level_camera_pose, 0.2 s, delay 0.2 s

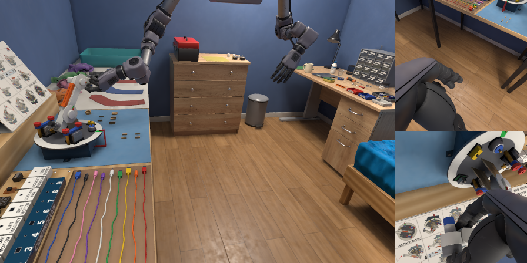R -467 321 1065, -96 -8 26, -25 65 -71, 39, tips 14 19 124, 22 67 125, 5 79 125, -12 43 56, -28 40 51. L 434 300 1294, -36 81 47, 39 -32 86, 96, tips 15 12 123, 26 -105 124, 5 -106 125, -16 -106 122, -40 -102 103. Base. Camera 568, 2 46 89, 100 -5 0
R383580516404492526475565429039t500500500i500500500m500500500r500500500l500500500 L609575573464581547539468586096t500500500i500500500m500500500r500500500l500500500 B500500500

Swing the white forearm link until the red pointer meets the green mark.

R383582515404491528472556422024t514541484i498480493m499480494l500499501 L608575573464581547539468586096
